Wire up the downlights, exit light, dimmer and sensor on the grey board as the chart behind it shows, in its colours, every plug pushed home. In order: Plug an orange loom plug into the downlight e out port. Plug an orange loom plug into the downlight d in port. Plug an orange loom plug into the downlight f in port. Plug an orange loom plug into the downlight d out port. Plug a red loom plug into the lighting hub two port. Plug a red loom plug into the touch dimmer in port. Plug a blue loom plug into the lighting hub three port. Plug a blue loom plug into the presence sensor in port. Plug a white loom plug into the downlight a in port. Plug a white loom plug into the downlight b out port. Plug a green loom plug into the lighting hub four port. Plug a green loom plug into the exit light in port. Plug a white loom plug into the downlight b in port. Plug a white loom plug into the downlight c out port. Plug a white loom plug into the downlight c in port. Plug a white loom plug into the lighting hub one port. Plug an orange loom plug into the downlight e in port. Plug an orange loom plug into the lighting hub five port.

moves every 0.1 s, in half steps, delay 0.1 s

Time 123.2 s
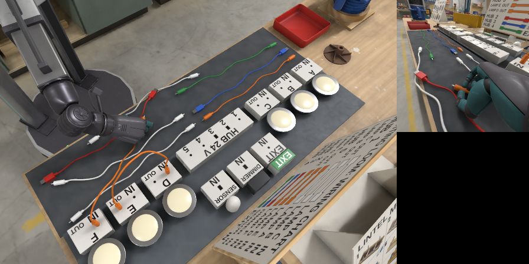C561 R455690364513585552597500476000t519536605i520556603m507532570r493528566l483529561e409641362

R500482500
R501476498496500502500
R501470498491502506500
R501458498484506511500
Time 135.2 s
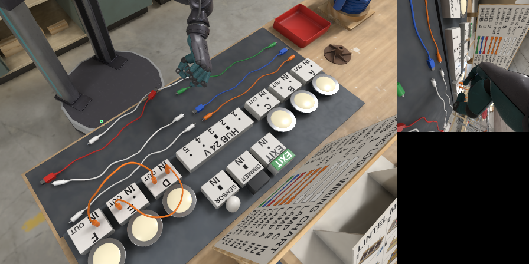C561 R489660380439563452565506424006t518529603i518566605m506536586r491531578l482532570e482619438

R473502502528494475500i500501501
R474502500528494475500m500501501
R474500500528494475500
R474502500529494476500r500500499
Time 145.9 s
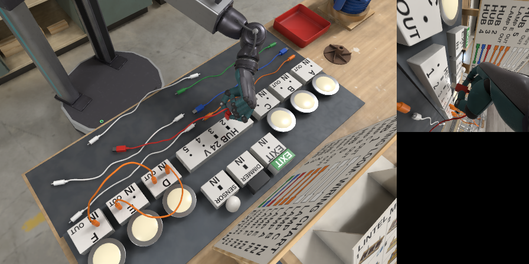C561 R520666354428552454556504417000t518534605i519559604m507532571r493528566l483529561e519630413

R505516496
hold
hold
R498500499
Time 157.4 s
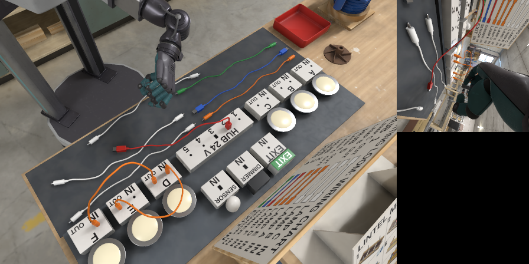C561 R461656359422543454551500414010t517527604i518569605m506536587r492531578l482532570e465624420

B503451500
B502462500
B501475500
hold
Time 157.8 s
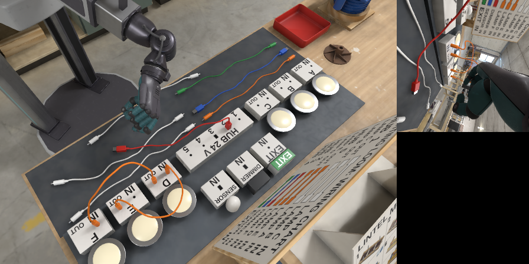C561 R453656341422543454551500414010t517527604i518569605m506536587r492531578l482532570e457624401

hold
hold
R501500498
hold
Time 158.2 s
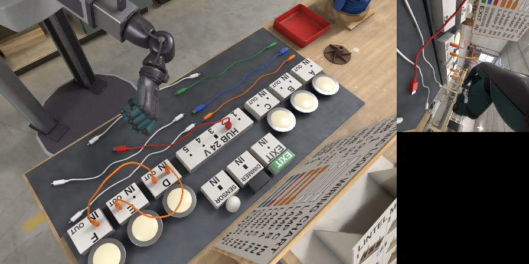C561 R453656341422543454551500414010t517527604i518569605m506536587r492531578l482532570e456624399

hold
hold
R497506505502504497500t500498500i500501500
R490512512505508492500t499495501i499505500
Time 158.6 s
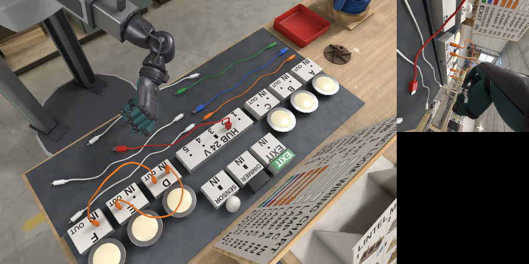C561 R452656341422543454550500414010t517527604i518569605m506536587r492531578l482532570e456624399

R484518518507512485500t499492502i499508500
R479522522509514482500t498490503i498510502
R481522523509514482500t498489506i498510506
R483520520510512485500t499489510i499511511
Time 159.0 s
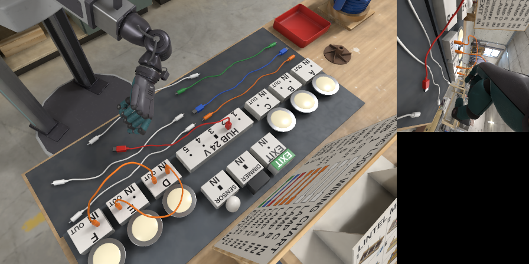C561 R449660345423552462544499410022t516519606i516577606m506536587r492531578l482532570e453624400

R487514513507510488500t500490512i500507513
R492510509505506492500
R497506505503504495500t500498504i500502504
Rt500499502i500502501
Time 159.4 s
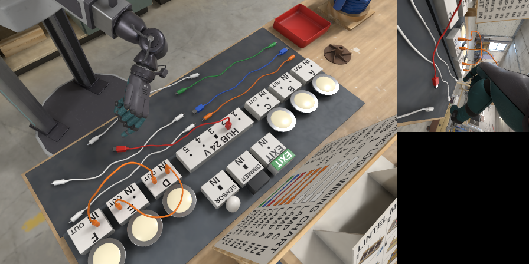C561 R446663349427561471537500407041t515506619i515587621m506536587r492531578l482532570e450623401

hold
Ri500501500
Rt500499500
hold
R500502500
R498516496
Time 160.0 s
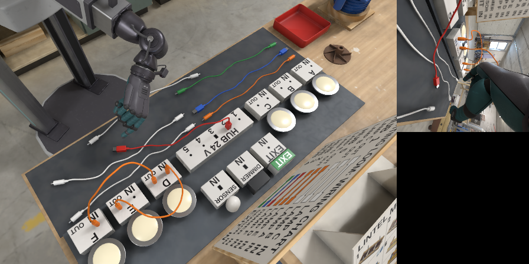C561 R446664349427562471536500407043t515505621i515590621m506536587r492531578l482532570e450623401

R494530494
R494538494
R494538494
R495540492
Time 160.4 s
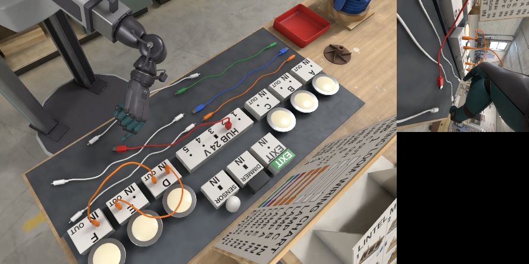C561 R445669349427562471536500407043t515505621i515590621m506536587r492531578l482532570e450627400

R494540491
R493540493
R494540494
R496540495
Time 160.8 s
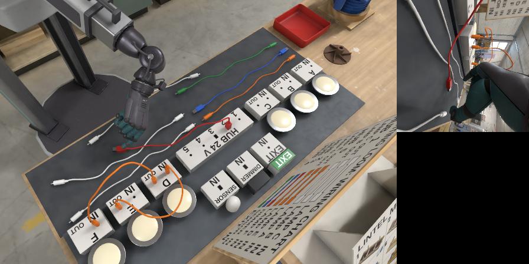C561 R444676347427561471536500407043t515505621i515590621m506536587r492531578l482532570e449635399

R497538498
R491530506
R485520516
R482504522
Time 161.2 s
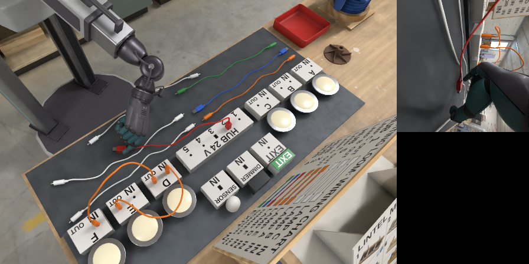C561 R442685347427561471536500407043t515505621i515590621m506536587r492531578l482532570e448641399

R484490518
R493480507
R501474498
R502482497
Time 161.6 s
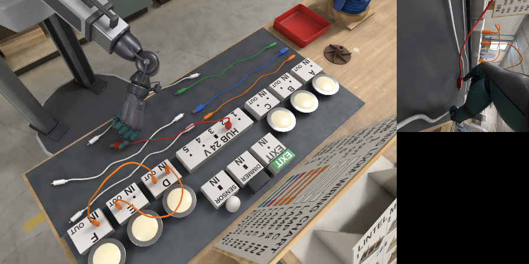C561 R439684351427562471537500407043t515505621i515590621m506536587r492531578l482532570e445639402

hold
hold
hold
R504494493500506500500t500503496i500497495
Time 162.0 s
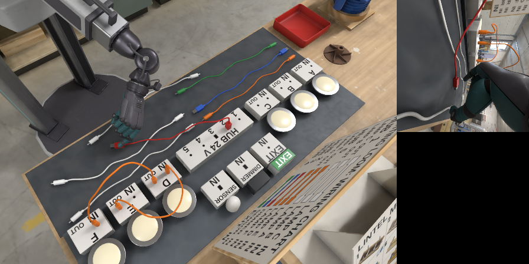C561 R439682351427562471536500407043t515505621i515590621m506536587r492531578l482532570e445637402

R507486488500512500500t500507490i500493490
R511478483500518500500t501510487i501491485
R510472480499524502500t501510489i501490488
R512468477501528503500t501510493i501490494
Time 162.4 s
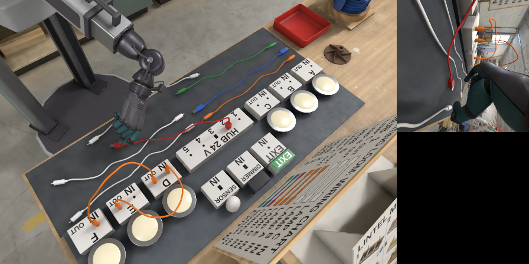C561 R441678349424562479526500404029t516514610i516581609m506536587r492531578l482532570e449635399

R512468477502528501500t501510496i501490498
R511472479500526500500t501510498i501494500
R509476482499520502500t501504499i501494500
R507482485499516502500t500502499
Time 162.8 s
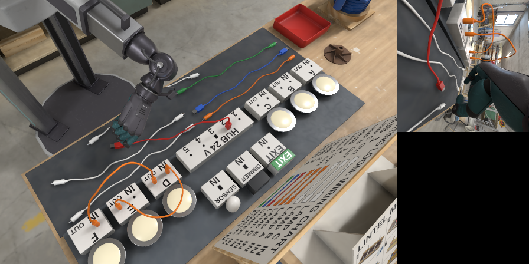C561 R443671345421562495507500400012t517526604i517570606m506536587r492531578l482532570e457631389

R504488490500510500500
R503494495500506500500t500501500i500499499
Rt500499500i500497499m500500499
Rt500503499i501494497m500499497r500500497l501499498
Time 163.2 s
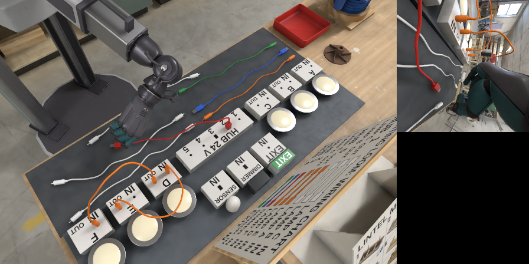C561 R443669343421562500500500400009t517527604i518567605m506536587r492531578l482532570e461628385

Rt500501500i500501500m500501500r500501500l501500501
Ri499502501m500501501
Ri499503501l500501502
R499502497m500500501
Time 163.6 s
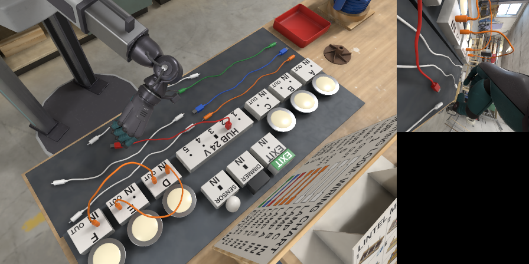C561 R444669343421561500500500400008t517529604i518566605m506537586r492532578l482532570e461628385

R497516501500494500500
R494534501500488500500
R491548504500482500500
R489558503500478500500
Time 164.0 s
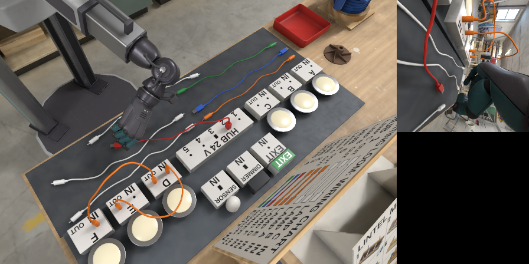C561 R443674344421561495506500400008t517528604i518567605m506537587r492532578l482533571e459631386

R486558503500478500500
R489554503501482498500
R492542502501488498500
R494532498
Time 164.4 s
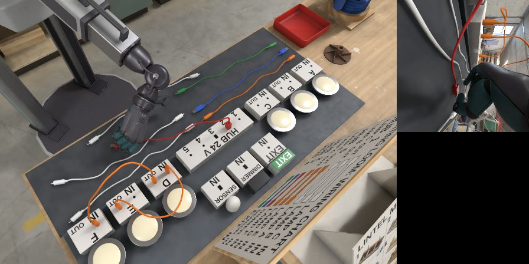C561 R440686344423561484520500402008t517528604i518567605m506537587r492532578l482533571e453641391

R497520498
R499510497
R500504500
hold
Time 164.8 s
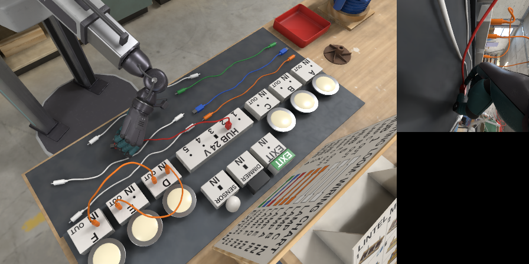C561 R439689344423561483521500402008t517528604i518567605m506537587r492532578l482533571e451645392

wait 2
Rt500503500i500497500
Rt500505500i501495499
hold
Ri501495499
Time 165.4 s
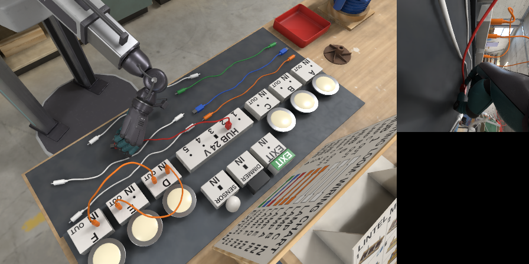C561 R439689344423562483521500402003t517532604i518564605m506537587r492532578l482533571e451645392

R501502498t500502500i500496499
Rt500498500i499500500
Rt501504497i501494497m500499498r500499498l501500498
Rt502511494i503488493m500498496r500499496l501499496
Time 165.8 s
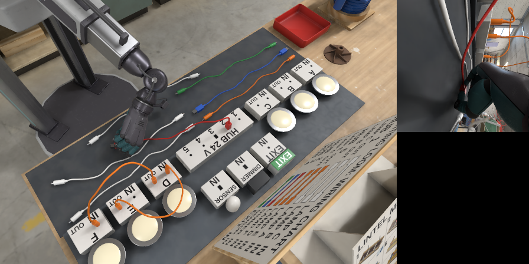C561 R439689344423562483521500402002t517532604i518562604m506536587r492532578l482533571e451645392

Rt502516491i503485490m500498496l502499496
Rt501513493i502488493m500498496r500499496l502499496
Rt502514492i501487493m500498496r500499496l501499496
Rm500498496r500499496l501499496
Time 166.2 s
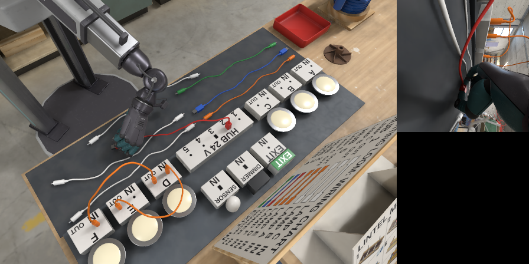C561 R439689344423562483521500402000t518534604i521559603m506534582r492531574l483531565e451645392

Rt502517490i502485491m500499496r500499496l501499496
Rt502515491i503486492m500499496r500499496l501500496
Rt502516490i503484491m500499496r500499496
Rt503517489m500499496r500499496l500500498
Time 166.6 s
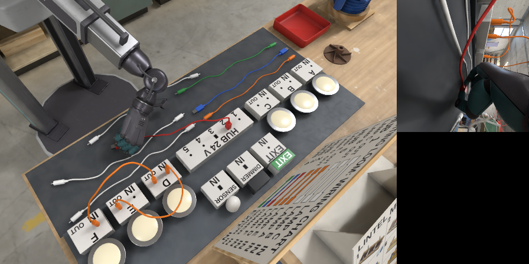C561 R439689344423562483521500402000t517535604i519560603m507532577r492529569l484530560e451645392

Ri503484490m500499496r500499496l500500498
Rm500500497r500500496
hold
Rm500501498r499500497
hold
Rl501500505
Rm500500499
hold
Rl502500504
Rl502500504
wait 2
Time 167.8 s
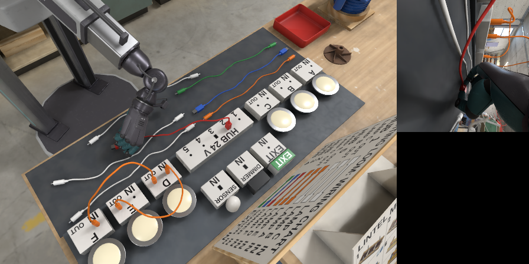C561 R439689344423562483521500402000t517535604i519560603m507532570r492528567l483530560e451645392

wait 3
R501498498
R501494498
R501488498
R500482500
R500472500501498498500
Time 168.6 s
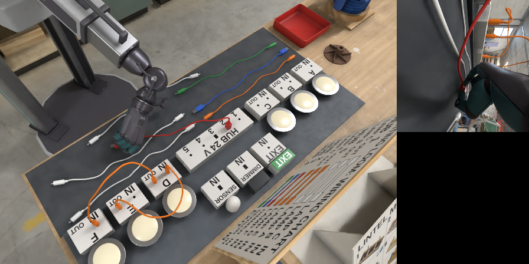C561 R439688344423562483521500402000t518535604i519560604m507532570r492528567l483530560e451644392

R503462499504498493500
R510450506509498486500
R525440516512496481500
R548448533515496476500
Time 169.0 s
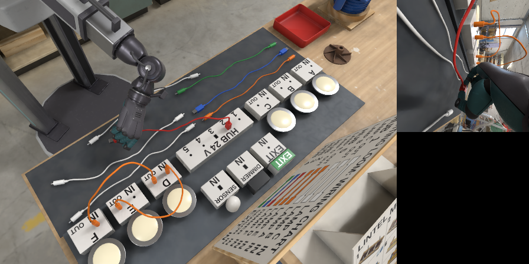C561 R441678345428568485523503403000t518535604i519560604m507532570r492528567l483530560e450635392

R569462548518494471500
R581474558517494468500
R583482559517494468500
R584484558520494468500
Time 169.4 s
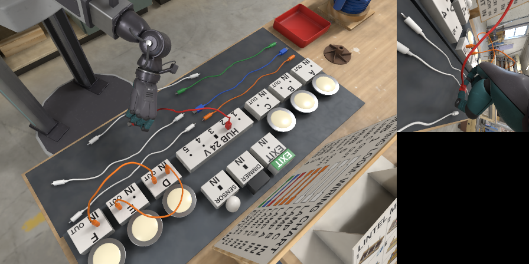C561 R457671356445583491529509405000t518535604i519560604m507532570r492528567l483530560e452620398

R584484558520494468500
R585484556521494466500
R584486546521496466500
R582488516520496465500
